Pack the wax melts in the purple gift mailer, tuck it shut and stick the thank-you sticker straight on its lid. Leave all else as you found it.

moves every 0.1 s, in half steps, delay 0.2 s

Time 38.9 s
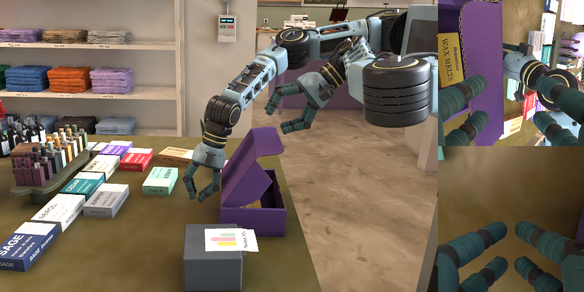C521 R487614474472595488596527493006t518489631i519511631m481511631r481489631e552528529 L533561469427568502432427503042t518529631i519471631m481471631r481529631e565528393

L458506502502500468500
hold
hold
hold
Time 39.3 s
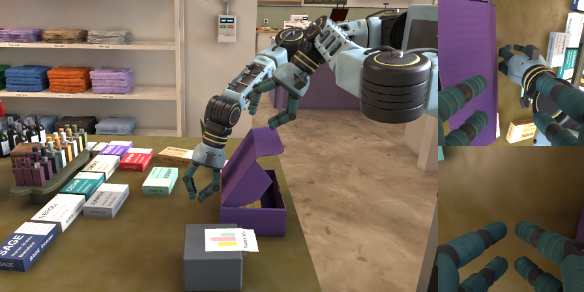C521 R487614474472595488596527493006t518489631i519511631m481511631r481489631e552528529 L525561470444583501417444503042t518529631i519471631m481471631r481529631e565527394

hold
hold
L510516499499500498500
L518532498
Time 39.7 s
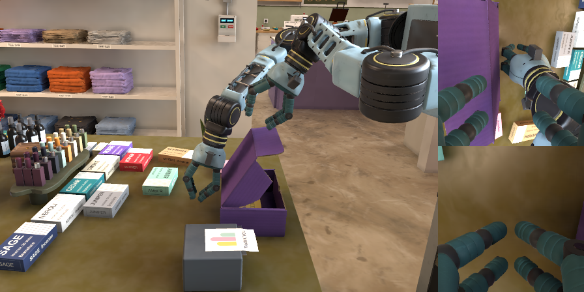C521 R487614474472595488596528493006t518489631i519511631m481511631r481489631e552528529 L524561470447585502415447503042t518529631i519471631m481471631r481529631e565527395

L525546498500500494500
L528550497499500492500
L531550498500500487500
L533550497500500481500
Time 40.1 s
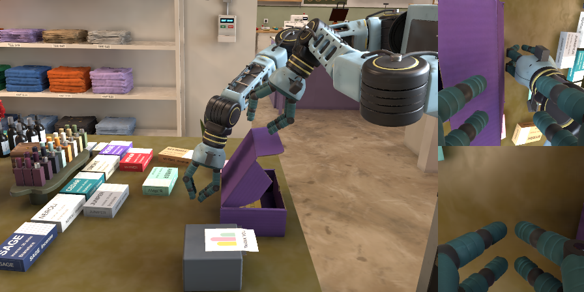C521 R487614474472595488596527493006t518489631i519511631m481511631r481489631e552528529 L525564470448585502415448503042t518529631i519471631m481471631r481529631e565529394

L534550499499500479500
L533552497499500477500
L529552498499500477500m500500501
L527554499499500479500
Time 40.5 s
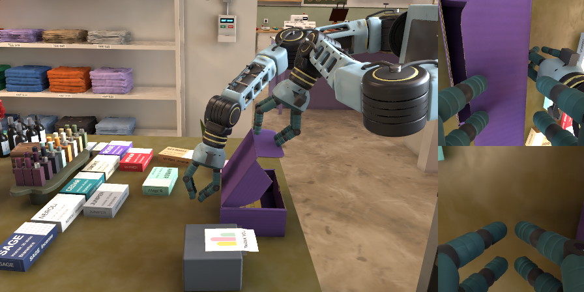C521 R487614474472595488596527493006t518489631i519511631m481511631r481489631e552528529 L530572469455589501411455503041t518529631i519472631m481471631r481529631e566533394

L523554499500500481500
L520558497500500483500
L504560499501500489500
L485562499499500496500m500503499
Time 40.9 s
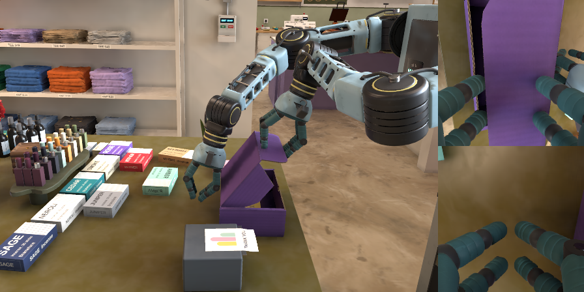C521 R487614474472595488596528493006t518489631i519511631m481511631r481489631e552528529 L535580469465594501406465503043t518529631i519470631m481470632r481529631e567536394

Ri500505501 L470556500499500504500i500505499
Ri500509502m500503501 L464550500499500511500t501507502i500509499m500509498r500507502
Ri500512502m500505501 L460546499501500516500t500505503i500504499m500503499r500505503
Ri500516503 L460544499500500519500t500501502i500509499m500508499r500499502
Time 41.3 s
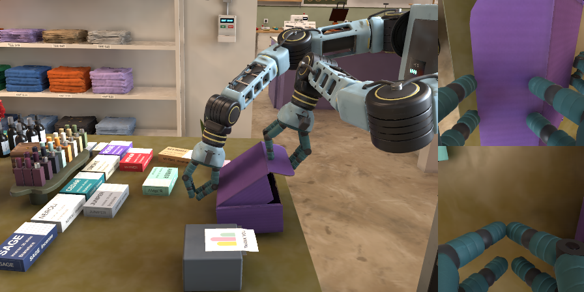C521 R486613474472595488596528493000t518488631i519502629m481508630r481489631e552529528 L536587469466594501406466503044t518521629i519461632m481461632r481521628e568540394

Ri500519503m500504501 L461542498501500521500t500498501i500514498m500514498r500494500
Ri500521503 L468536498501500523500t500498500i500517498m500517498r500494499
Ri500522503m500509503 L476532498502500518500t500500501i500515499m500515499r500496500
Ri500525504m500510503 L480536498501500515500t500502501i500514499m500514499r500499501
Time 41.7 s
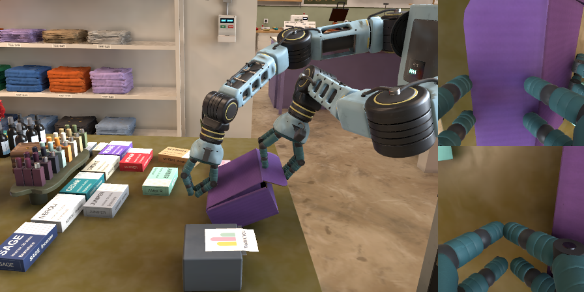C521 R485612474474596488596526494000t518488632i519501629m481506629r481489631e552528528 L532592470458591501409458503044t519519629i519459631m481459631r481519629e569541394

Ri500526505m500510503 L482538498t500503502m500514499r500501501
R506524498499502503500i500528505m500511503 L485542499t500504502
Ri500531506m500512503 L487544498500498494500t500504502i500518499m500517499r500500501
R502526499i500532507m500512504 L489544498499500484500t500503502i500520499m500519499r500499501
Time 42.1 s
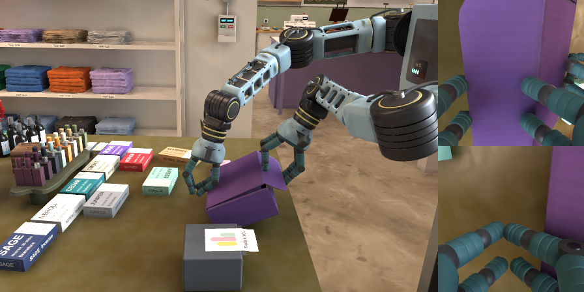C521 R487611474473595488596527494000t518488631i519501626m481507629r481489631e552528527 L532594470449586502414449503044t519516627i519456631m481456631r481516627e570543393

Ri500534508m500512504 L489542498498500471500t500501502i500523498m500522498r500496501
Ri500534508m500512504 L487540498498500463500t500500502i500524498m500524498r500495501
Ri500535508 L485538499500500456500i500525497r500495500
Ri500535507 L480540498500500456500
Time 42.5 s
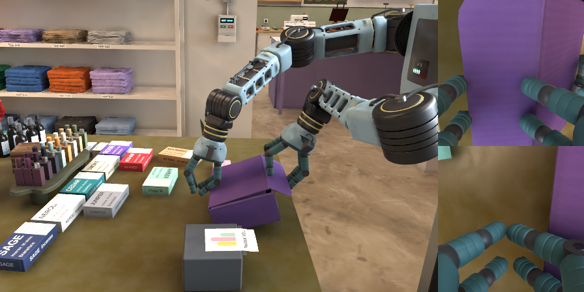C521 R487610474472595487596527494000t518489631i519505626m481510631r481489631e552528528 L535597469453588501412453503044t519516627i519456631m481456631r481516627e570544394

Ri500534506m500507502 L478542499499500460500t500502502i500524498m500523498r500497501
Rm500505501 L474544498498498465500t500503502i500524498m500523498r500499501
Ri500530505m500502500 L472544499498498471500i500524498
Ri500529505m500500499 L471540502499498477500t500505503r500501502
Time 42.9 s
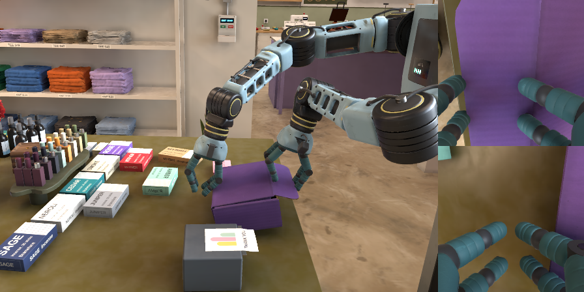C521 R488609474473596488596526494007t518489631i519512630m481517633r481489631e552527528 L538600469472596501404472504044t519513626i519453631m481453631r481513626e570545395

Rm500499500 L473530501
Ri500528505m500498500
Ri500527505m500497500 Li500525499m500525499
Rm500496499 Lt500507503i500523499m500523499r500504502
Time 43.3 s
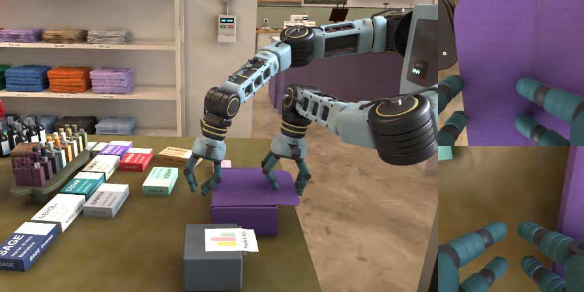C521 R487609474474596488597525494009t518489631i519514631m481517632r481489631e552527527 L538605469484599500401485504044t519512626i519452631m481451631r481512626e570546398

Ri500526504m500496499 Lt500508503i500522499m500522499r500505503
Rm500497499 L473510501i500521499m500521499r500506503
Ri500525504 Lt500509503i500520499m500520499r500507503
Lt500515504i500515500m500515500r500514504
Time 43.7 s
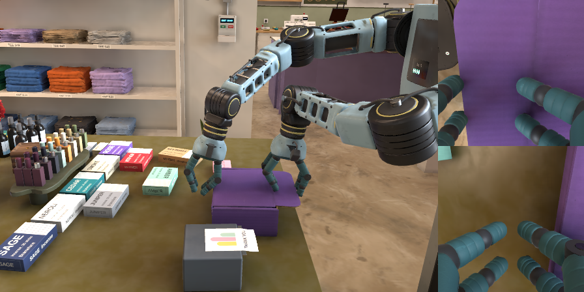C521 R488609474474596489597525494009t518489631i519513632m481513632r481489631e552527527 L538606469486599500401486504045t519512627i519452631m481451631r481512626e570546398

Ri500524504 Lt500527505i500506501m500506501r500528506
Lt500529504i500500501m500501501r500536505
Ri500523503 Lt500532503i500500501m500501501r500535503
Lt500518499r500532499
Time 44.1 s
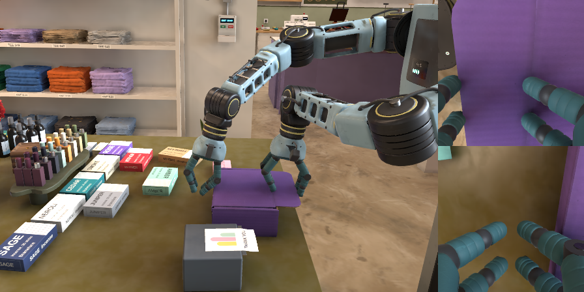C521 R487609474474596489597525494008t518489631i519513633m481512631r481489631e552527527 L537606469485599500401485504064t519527631i519448630m481447630r481522629e570546398

Ri500522503 Lt500508499i500509502m500509502r500525497
Ri500521503 Lt500502500i500512502m500512502r500517497
R506528500i500520502 L494500500500500500500t500499500i500509502m500509502r500503499
R506520500i500518502 L502496499t500494501i500514503m500514503r500485502
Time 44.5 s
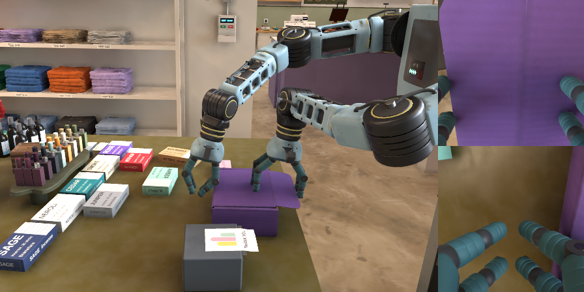C521 R486610474475596488597525494010t518489631i519515633m481512631r481489631e552527528 L536607469485599500401485504094t519550631i519441630m481440629r481557630e570546398

R508512499498502505500 L512492498502502499500t500488500i500522503m500522503r500474502
R509502501499500504500i500517502 L520486497t500484500i500529503m500529503r500471501
R511496501i500515501 L524480496t500489500i500524502m500524502r500482500
R511494501i500514501 L516470497t500499501i500515502m500515502r500494501
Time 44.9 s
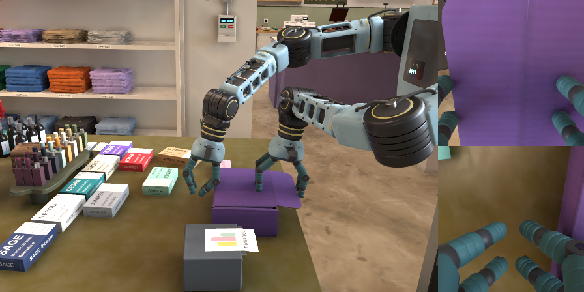C521 R487610474475596488597524494011t518489631i519516633m481512631r481489631e552527528 L537606469485599500401485504084t519544631i519444631m481444631r481545631e571546398

Ri500513501 L508460499t500506501i500506501m500506501r500503501
Ri500511501 L498450501t500513500i500497499m500498499r500517500
Ri500508501 L492446501i500496498m500496498r500518498
R506502500500502500500i500504500 L485440501i500496498r500517497
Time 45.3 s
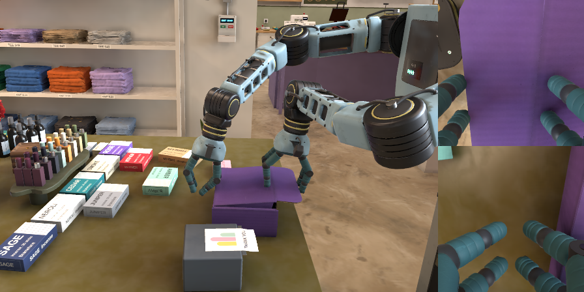C521 R487609474474596488597526495014t518489631i519519633m481512631r481489631e552526530 L540602469486599501401486504072t519541632i519453633m481453632r481538632e570546395

Ri500500499 L483434500r500506499
Ri500498499 L481430500i500500499r500499501
Ri500496500 L481426500i500501501r500496501
Ri500495500 L479420501i500501501
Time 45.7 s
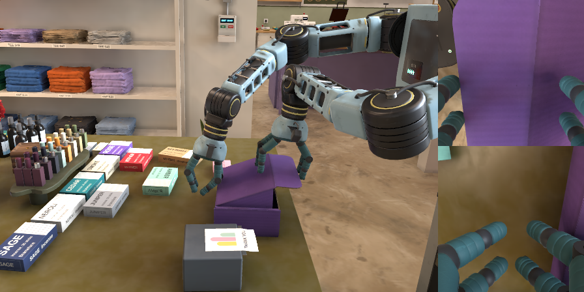C521 R488609474474596489597525494016t518489631i519521633m481512631r481489631e552526530 L537592469486599501401486504086t519550631i519448630m481448630r481554630e569542396

R502500499i500494499 L481420500m500501500
Ri500494499 L487440500i500501500m500501501
Ri500495499 Lr500499500
L500486500
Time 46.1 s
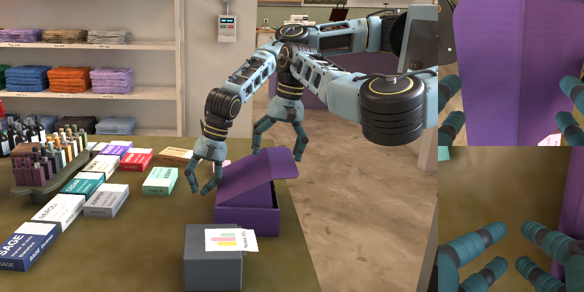C521 R488610474474596489597525494011t518489631i519515632m481512631r481489631e552526530 L534581469486599501401486504085t519550631i519449631m481449630r481551631e567537397

hold
hold
hold
R493502504499504503500 L512512498499502496500
R484508510498508505500 L520526497499504492500
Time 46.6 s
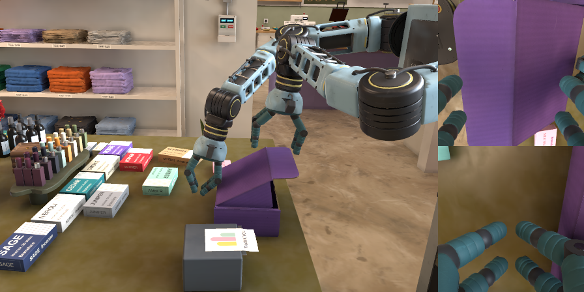C521 R488610474474596489596526494007t518489631i519512632m481512631r481489631e552526530 L533578469486599501401486504084t519550631i519450631m481449631r481550631e566535397

R482518508 L526540495499504490500
R485526505 L524546496500502487500
R494528502 L514542497499502490500
R502526499 L502532499499500492500
